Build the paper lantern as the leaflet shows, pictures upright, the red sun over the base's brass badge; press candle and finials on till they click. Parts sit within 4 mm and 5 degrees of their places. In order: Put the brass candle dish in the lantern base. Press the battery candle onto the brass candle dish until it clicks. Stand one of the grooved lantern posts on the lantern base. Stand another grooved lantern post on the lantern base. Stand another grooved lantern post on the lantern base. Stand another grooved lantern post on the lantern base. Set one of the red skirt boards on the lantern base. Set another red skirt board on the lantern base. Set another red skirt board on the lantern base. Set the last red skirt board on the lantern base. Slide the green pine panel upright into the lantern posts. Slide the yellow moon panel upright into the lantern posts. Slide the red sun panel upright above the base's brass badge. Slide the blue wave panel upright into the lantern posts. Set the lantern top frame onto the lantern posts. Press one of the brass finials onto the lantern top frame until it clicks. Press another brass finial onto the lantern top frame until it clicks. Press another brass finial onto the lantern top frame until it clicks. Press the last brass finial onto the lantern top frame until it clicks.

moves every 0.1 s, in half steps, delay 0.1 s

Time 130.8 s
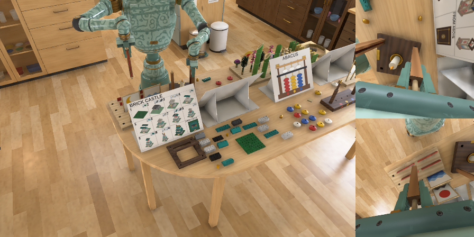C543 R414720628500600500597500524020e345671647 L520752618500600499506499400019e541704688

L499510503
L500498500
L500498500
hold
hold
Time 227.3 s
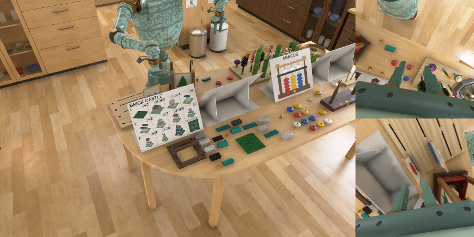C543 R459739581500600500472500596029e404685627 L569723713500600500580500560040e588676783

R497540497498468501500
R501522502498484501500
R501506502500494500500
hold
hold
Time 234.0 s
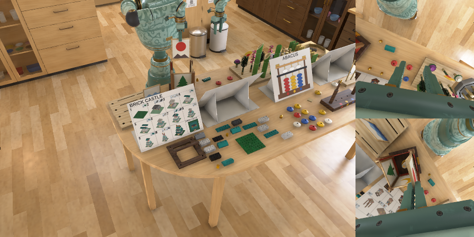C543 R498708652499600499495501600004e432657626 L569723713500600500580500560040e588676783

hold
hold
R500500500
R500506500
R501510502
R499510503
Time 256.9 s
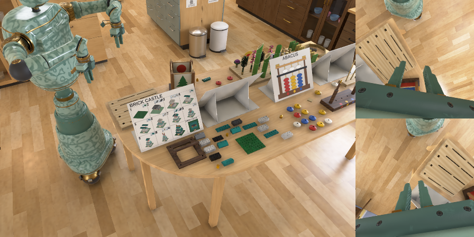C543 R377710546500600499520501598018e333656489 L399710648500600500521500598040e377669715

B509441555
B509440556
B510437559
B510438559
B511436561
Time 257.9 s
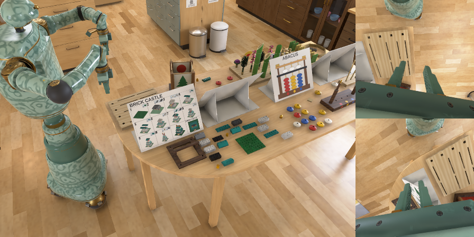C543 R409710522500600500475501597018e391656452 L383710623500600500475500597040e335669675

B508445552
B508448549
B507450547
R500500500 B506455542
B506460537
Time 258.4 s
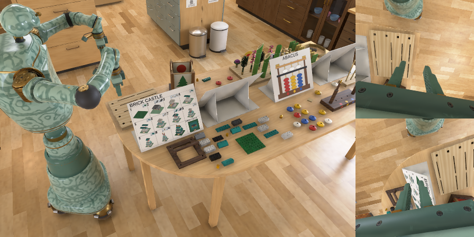C543 R422710517500600500459500591018e418656445 L380710613500600500459500591040e323669655

B505464534
B504470529
B503476523
B502481518
B502486513
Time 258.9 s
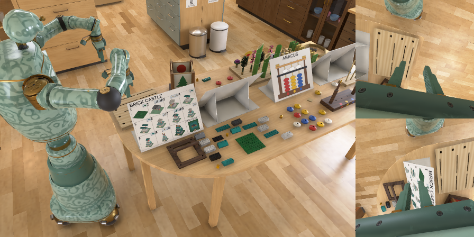C543 R432710515500600500449500586018e434656444 L379710606500600500450500586040e318669642

B501492507
hold
B500498501
B500496502
B500494504
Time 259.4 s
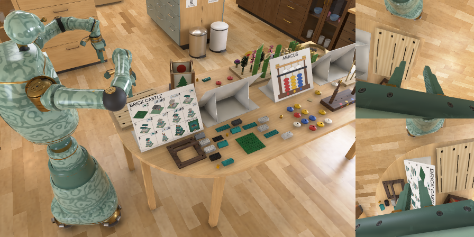C543 R433710515501600500447501585018e437656443 L379710605500600500448500585040e318669640

B500491505
B500488506
B499486508
B499484509
B500482510
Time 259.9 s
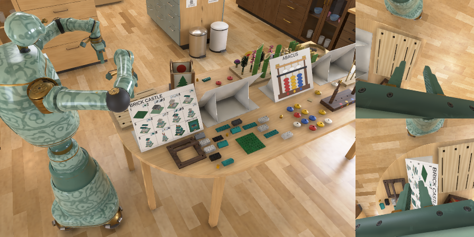C543 R436710513501600500445501584018e442656441 L380710601500600500446500584040e318669634

B500479512
B500477513
B500475514
B499472515
B499470517
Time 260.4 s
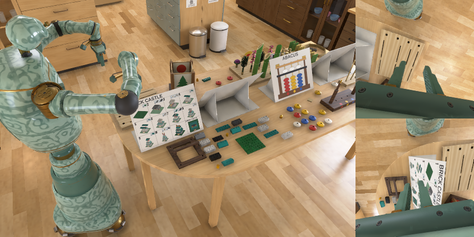C543 R442710508501600500441501581018e452656436 L382710593500600500442500581040e318669623

B500468518
B500465519
B499464520
B499462521
B500459523
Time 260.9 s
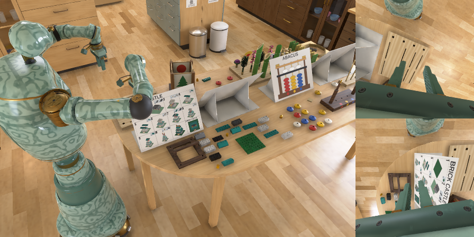C543 R452710501501600500436501577018e467656429 L385710581500600500436500577040e319669606

B500458524
B500457524
B500454525
B500452527
B499451527
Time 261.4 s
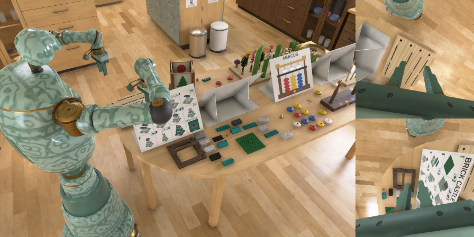C543 R464710493501600500429501570018e487656423 L391710567500600500429500571040e323669585

B499450528
B500448529
B500447530
B500446530
B500444531
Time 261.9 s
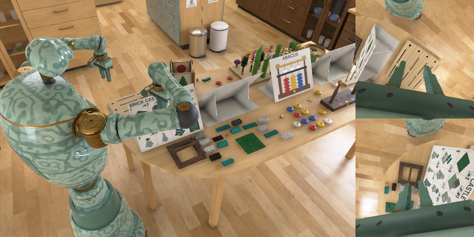C543 R480710485501600500422501562018e510656418 L399710551500600500422500563040e330669561

B500443532
B500442532
B500441533
B500441533
B500439534
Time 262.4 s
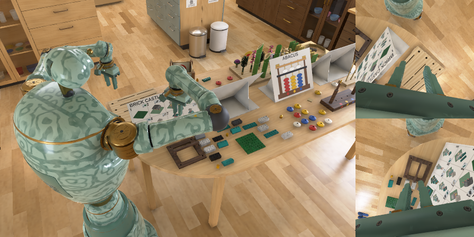C543 R499710478501600500415500552018e537656416 L410710533500600500415500553040e341669535

B500439534
B500439534
B500438534
B500438535
B501436536
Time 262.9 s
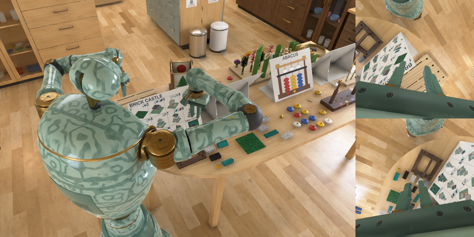C543 R520710474501600500409501541018e566656417 L424710517500600500409500541040e355669510

B501437535
B500436535
B500436535
B500437535
B500437535
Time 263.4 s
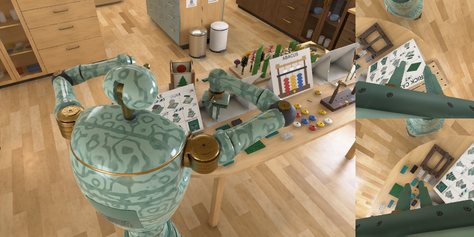C543 R544710472501600500404500527018e594656421 L443710501500600500404500528040e374669486

B500437535
B500439535
B500438535
B500440534
B500440533
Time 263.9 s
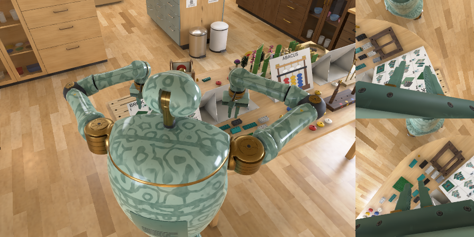C543 R565710473501600500401501514018e622656430 L461710489500600500401500515040e394669465

B500441532
B500442532
B500442533
B500444531
B500445530
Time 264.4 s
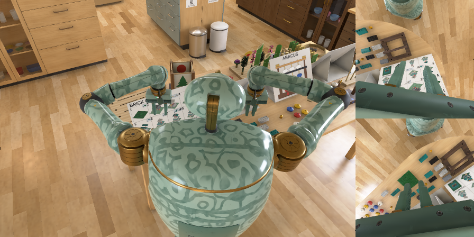C543 R583710476500600500400500503018e646656441 L478710480500600500400500504040e416669448

B500446531
B500448529
B500448529
B500450528
B500452527
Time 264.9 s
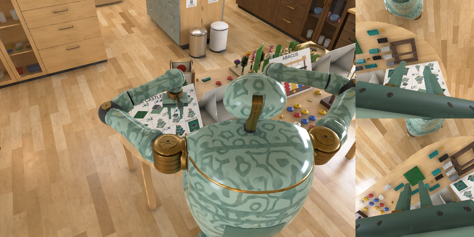C543 R600710482500600500400501492018e667656453 L496710474500600500400500492040e438669435

B500454525
B500455525
B500457524
B500459523
B499461522
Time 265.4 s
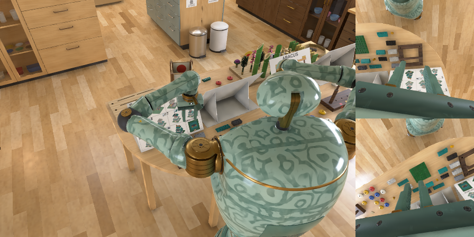C543 R615710488500600500402500483018e684656466 L511710470500600500401500483040e457669426

B499462521
B500464520
B500466519
B499468518
B499471516
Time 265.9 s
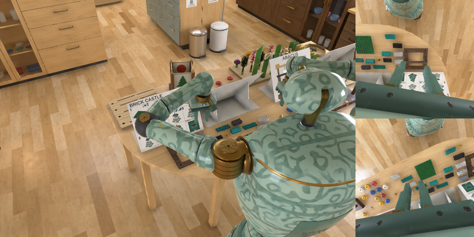C543 R626710494500600500403500475018e696656477 L524710469500600500403500476040e473669420

B500473515
B500476514
B500478512
B500480511
B499482510
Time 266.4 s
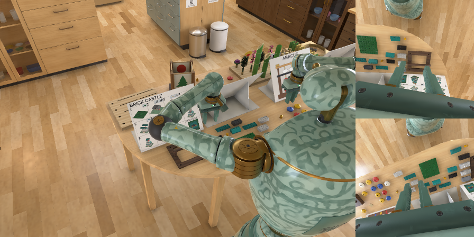C543 R633710498500600500405500470018e704656485 L533710468500600500404500471040e484669417

B499484509
B500487507
B500490506
B500492505
B500494503
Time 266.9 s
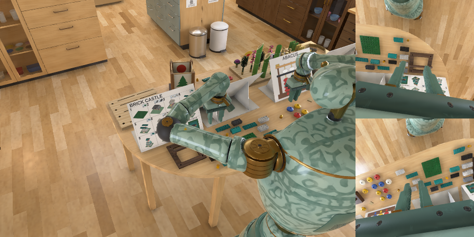C543 R637710501500600500406500467018e707656489 L537710467500600500405500468040e489669415

hold
hold
hold
hold
hold
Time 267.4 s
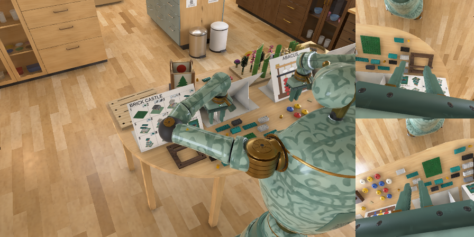C543 R637710501500600500406501467018e708656489 L538710467500600500405500467040e490669415

R502498499e500502500 L502498499e501502502
Re500504500 Le499502503
Re501506502 Le499504503
R499498498e501508502 L499498498e497506503
Re501510502 Le497506505
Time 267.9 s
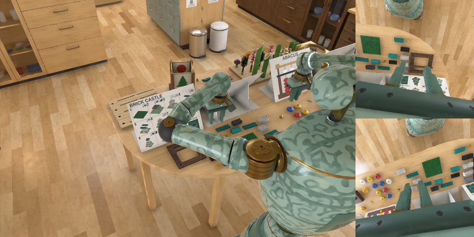C543 R637710501500600500406500467018e708657489 L538710467500600500405500468040e490670416

R501498497e499514503 Le497510505
Re499512503 Le498510507
Re499514503 L500498500e498510507
Re499516503 Le498510507
R500496500e499514503 Le498510507
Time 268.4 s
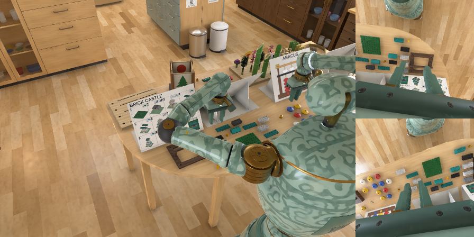C543 R637710501500600501406500467018e708661490 L538710467500600500405500467040e489673417

Re499516503 Le498512507
Re499516503 Le498510507
Re499516503 Le498510507
Re498516501 Le500510506
Re496516501 Le500512506
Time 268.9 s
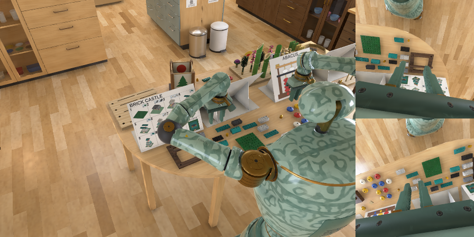C543 R637710501500600501406500467018e707665490 L538710467500600500405500467040e489676419

R501500497e496518501 L499500498e500514506
Re496520501 Le500510506
Re496520501 Le502496499
Re494516502 Le505478488
Re496508499 L499500498e508464479
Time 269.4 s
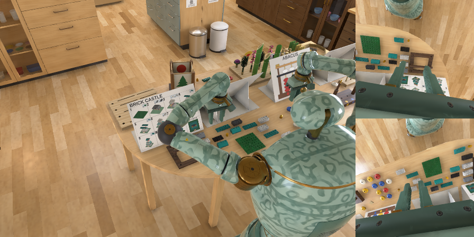C543 R637710501500600501406500467018e707671491 L538710467500600500405500468040e489676419

R499500498e498490488 Le513458475
Re502470474 Le517456474
Re501456464 L500500500e521454472
R502500499e501452462 L500500500e523456474
Re499464471 Le517470482
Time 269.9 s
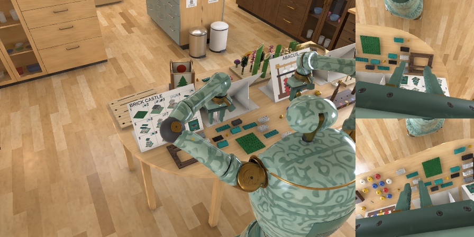C543 R637710501500600500406500467018e706663484 L538710467500600500405500468040e493664411

hold
hold
L485526513498514501500
L470554524498530501500
L458574534500542500500
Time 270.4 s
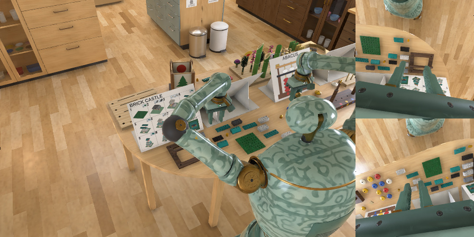C543 R638710501500600500406500467018e706661482 L536714469500600500403500475040e492667413

L452582540502548499500
L449588544502552499500
L449588544500552500500
L451588543500552500500
L449588544502552499500
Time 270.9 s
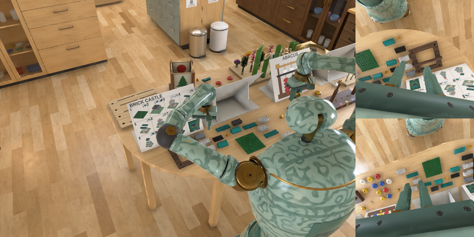C543 R637710501500600500406500467018e706661482 L523737481500600499402500520040e486686419

L449588544502552499500
L449590544502552499500
L451590543503552501500
L453592542503552501500
L463594535502554499500
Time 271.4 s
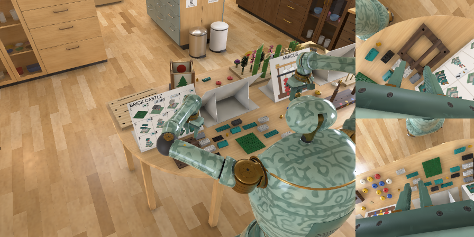C543 R637710501500600500406500467018e706661482 L509761492500600499423501564040e486703426

L472596524502554499500
L485580513503546501500
L494560506503534501500e505530503
L499530503503518501500
hold
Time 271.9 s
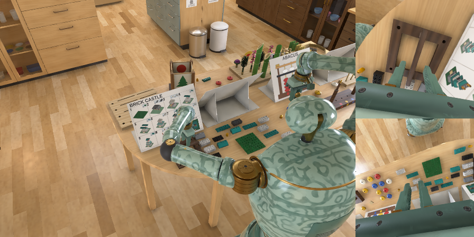C543 R637710501500600500406500467018e706661482 L504782497500600499454501589040e488714428

hold
hold
L503520501502500499500
L505540503
L503544503502500499500
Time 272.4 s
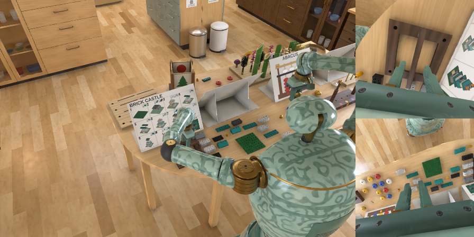C543 R637710501500600500406500467018e706661482 L504785497500600500455500589040e489716429

L501536502
L502522499
hold
L499500498
L499498498500500500460
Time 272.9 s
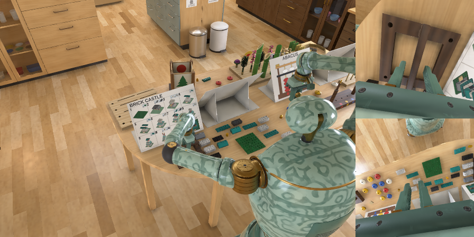C543 R637710501500600500406500467018e706661482 L505792498500600500455499589040e489719429

hold
hold
hold
hold
hold
R509520520500502500520 L500470500
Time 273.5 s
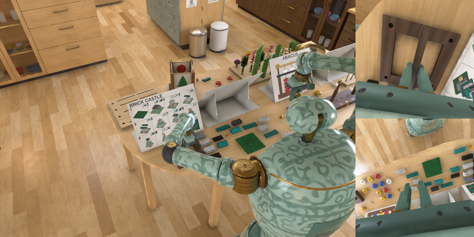C543 R637710501500600500406500467018e706661482 L505792498500600500455500589013e489719429

R518544543 L500440500
R527562559500504500500 L500416500
R530572568 L501402497
R531576570503504501500 L505396494
R531578572503506501500 L508398491500498500500
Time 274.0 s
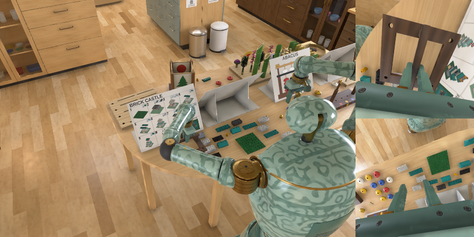C543 R644727517500600500405500470038e710672488 L505770497500600501455499589013e487709427

R531578572502506499500 L518408484500480500500
R531576572502504499500 L529422474500460500500e496444487
R531576572503504501500 L539432464498448501500
R531576572503504501500 L545436456497442499500
R531576572502506499500 L550440453497438499500
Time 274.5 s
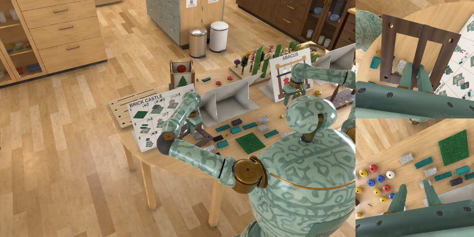C543 R652748536500600499403500474038e710686494 L513750490500600501426499567013e486695422

R529574571 L550444453499438498500
R529576573503504501500 L550444453500438500500
R529578573503506501500 L552442452498436501500
R529578571 L553442454497436499500
R528578567504504501500 L551444455497438499500
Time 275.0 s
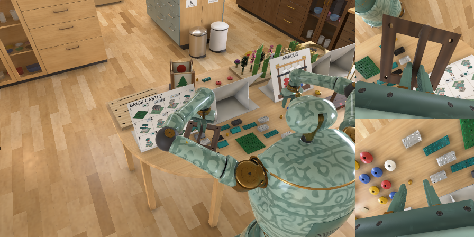C543 R661769555500600499402500479038e703698500 L527735477500600501401500515013e487682417

R522586556504506501500 L550444453498440501500
R515588541503506501500e461548517 L547448456500444500500
R509578522 L539458464500454500500
R503556510502502499500 L526470475500466500500
R499528503 L515482487500482500500
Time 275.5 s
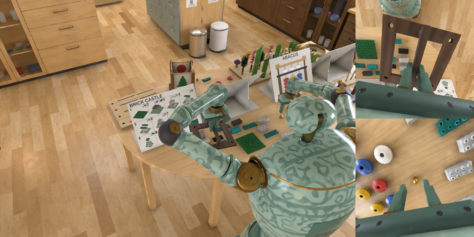C543 R665790564500600499402500482038e695711504 L538723468500600501405500470013e491669412

R498508501
hold
hold
R497518509503502501500
R495538518
R496546514
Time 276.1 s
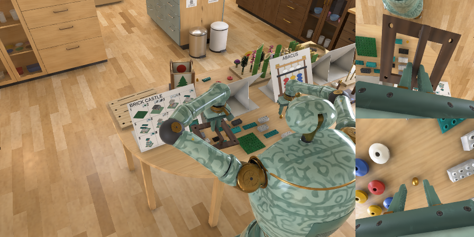C543 R664794566500600500401500483038e691715505 L538723467500600501405500468013e491669412

R497540505
R500524500
hold
hold
R499498498500500500462
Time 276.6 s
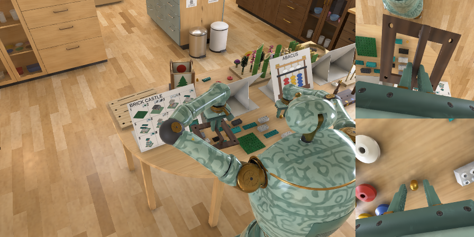C543 R664801567500600501401500483038e688719505 L538723467500600500405500468013e491669412

hold
hold
hold
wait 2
R502466499 L499470498
R502432499 L501444497
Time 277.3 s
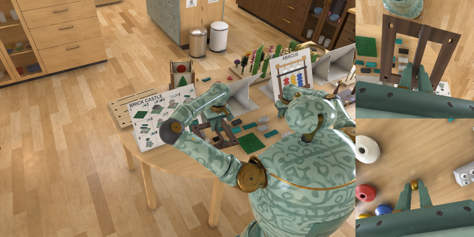C543 R664801567500600500401500483017e689717505 L538722467500600500405500468013e491668412

R504404499e528440495 L501438497500500500500
R503394495 L500452500500498500500
R496388489 L496472501
R492392475
R486398456500498500500
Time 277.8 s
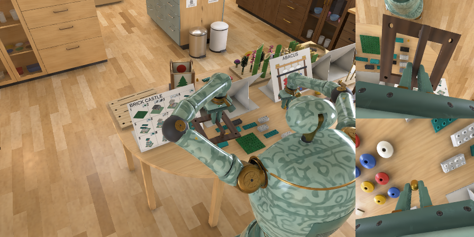C543 R663772565500600501401500483017e698701503 L538710467500600500406500467013e494663410

R478408438500494500500
R472418425498494501500e536446476
R470424419496494499500
R470428419497494499500
R468426418497494499500
